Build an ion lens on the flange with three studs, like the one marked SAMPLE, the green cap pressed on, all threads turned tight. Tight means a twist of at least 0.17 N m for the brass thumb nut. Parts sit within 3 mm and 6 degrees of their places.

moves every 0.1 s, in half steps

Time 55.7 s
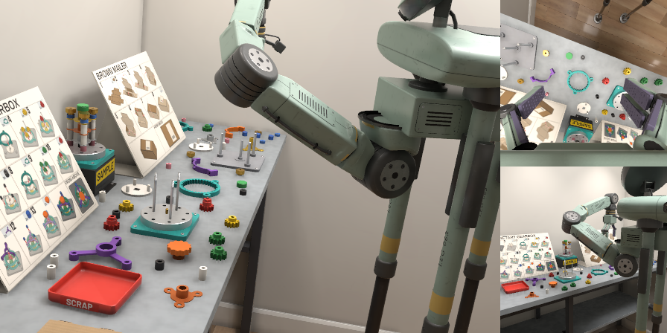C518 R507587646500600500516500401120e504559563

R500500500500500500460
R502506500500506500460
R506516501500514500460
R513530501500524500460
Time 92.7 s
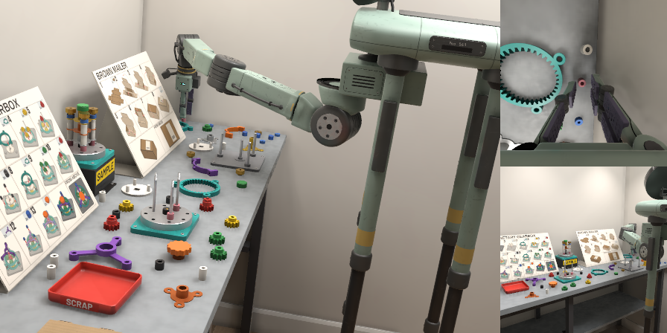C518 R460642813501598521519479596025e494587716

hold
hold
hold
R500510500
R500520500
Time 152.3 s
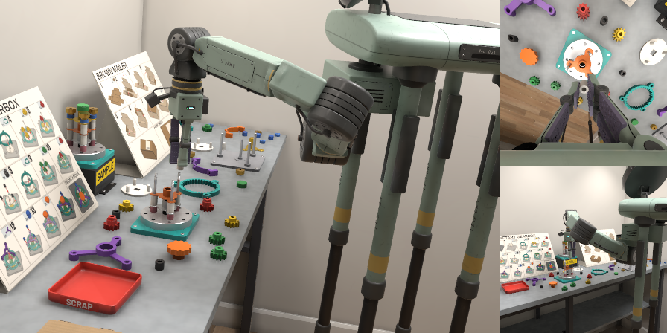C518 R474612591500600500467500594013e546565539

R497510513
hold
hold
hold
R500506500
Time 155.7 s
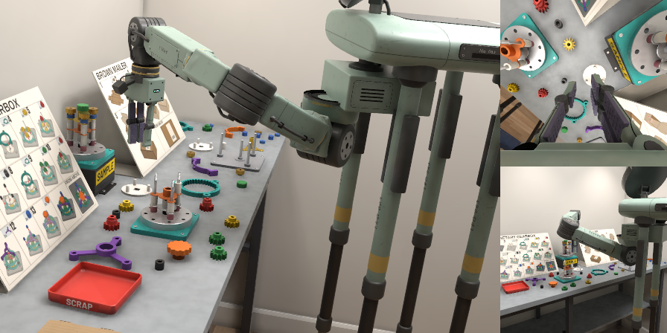C518 R448613625500600500426500568025e504567556

hold
hold
B499496494
B496489483
B493480471
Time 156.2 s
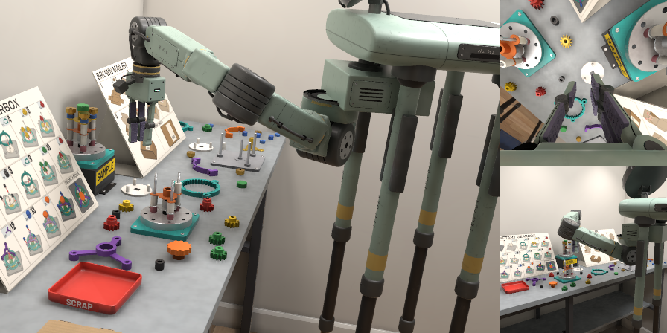C518 R448613630500600500428500569025e503567560

B490473461
B488468452
B486464446
B485462442
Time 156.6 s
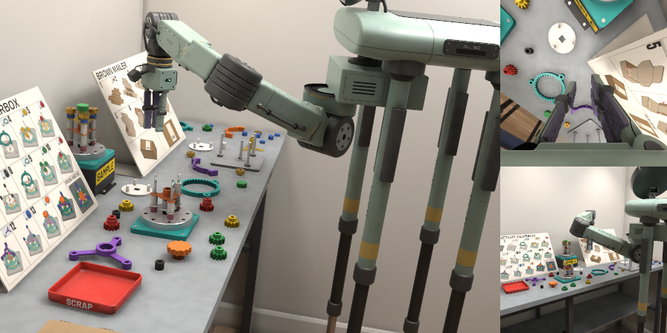C518 R453613667500600500438500578025e497567590

B486463443
B486464444
B487467450
B489472458
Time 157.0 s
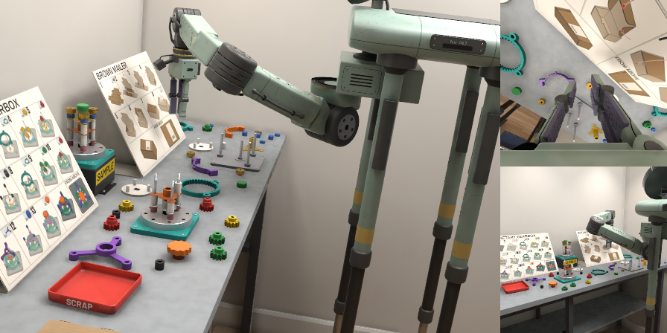C518 R465613709500600499452500587025e496567625

B492478466
B495485477
B498493489
hold
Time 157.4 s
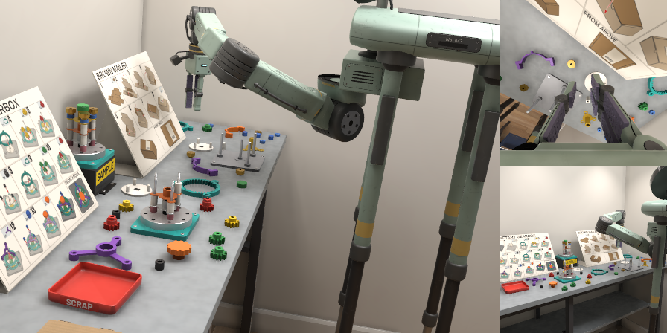C518 R473613727499600499458500591025e498567641

hold
hold
hold
hold
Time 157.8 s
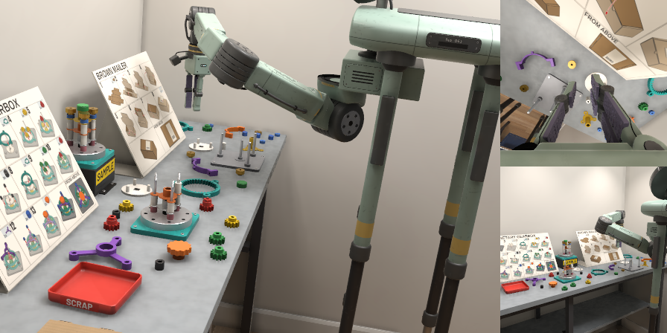C518 R473613726500600500458500591025e498567640

hold
R496506519501490498500
R489510543503480495500
R486516573503474495500
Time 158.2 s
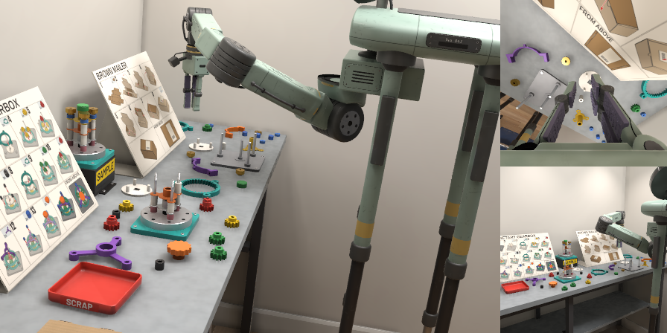C518 R472614730502600501452500588025e496567644

R485518596505468495500
R488514607505468495500e461518589
R488508609505468495500e460534593
R487508612507466494500e471526595
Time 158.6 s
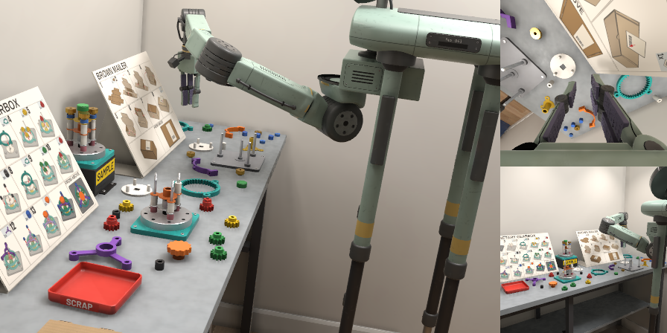C518 R468617755506600505430501572025e488570663

R481506615507466496500e482512599
R477502612507466496500
R472502609507466496500
R466508609509466496500
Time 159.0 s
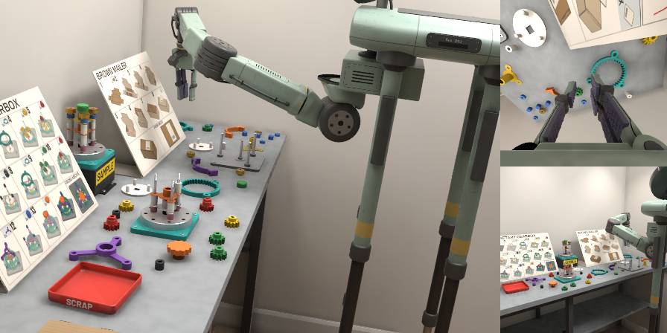C518 R463618779508599511415501552025e486572684

R461512607510468498500
R457518606510466500500
R454526603510466500500
R454538595510466500500
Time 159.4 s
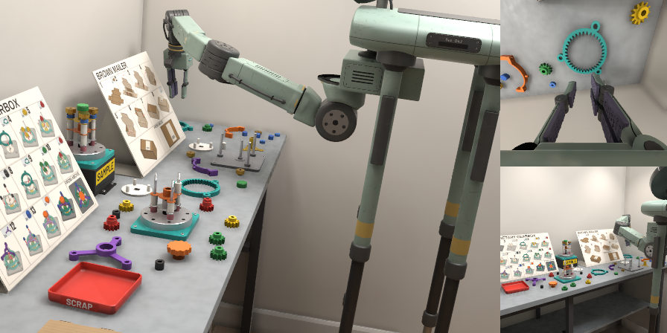C518 R454623801507598519405501530025e488577706

R457548588508466500500
R463560578508466500500
R471566562509468502500
R482556539509476502500
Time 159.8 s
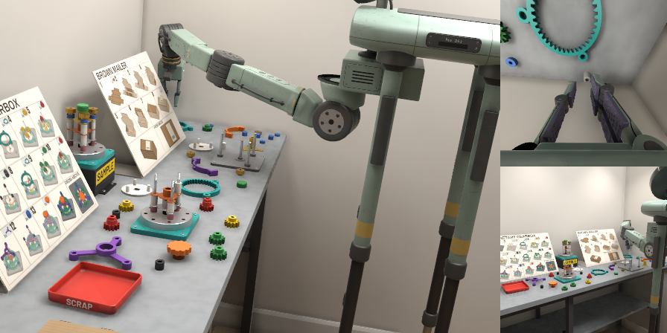C518 R448634815503597525400501509025e493585723

R492538520506484501500
R496520507
hold
R500504502500500502500
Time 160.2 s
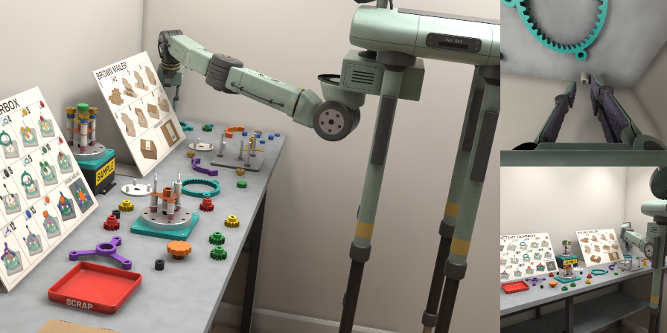C518 R447639817501596527400500501025e492588723

hold
R500502502
R500502502500498500500
R500506502500490500500
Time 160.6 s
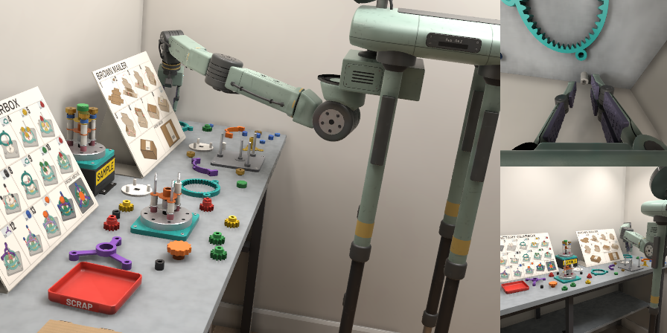C518 R447639817499596527400500499025e492587722

R500508500500482500500
R500510498500478500500
R499510496500478500500
R499514496
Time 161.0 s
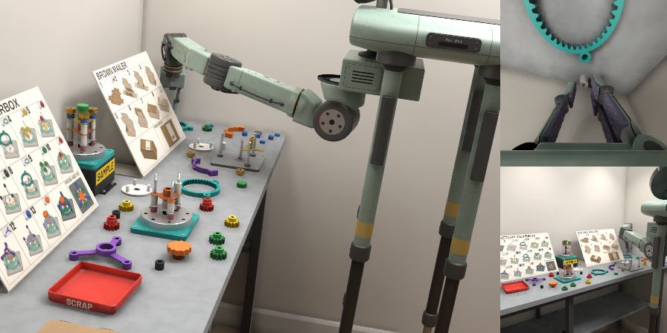C518 R447641817496596527401499486025e491587720

R500520498500496500500
R498520500
R500514500500500500484
R500508500
